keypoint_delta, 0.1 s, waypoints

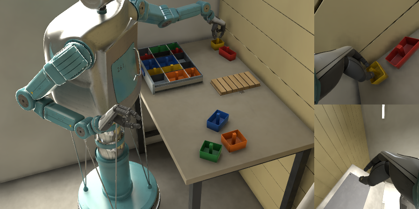R -94 816 929, 92 11 -38, 10 -99 -4, 11, tips 15 28 125, 15 65 126, 6 43 74. L 327 1029 1917, 0 100 0, -92 0 -39, 11, tips 16 -28 124, 15 -65 125, 6 -43 74. Base. Camera 1107, -2 62 78, 100 3 0

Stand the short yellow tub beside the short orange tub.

R501499500499508500501499500t500500500i500501500m500500499 L502519501509501505489501496t499492500i500510500m500500500 B500500500
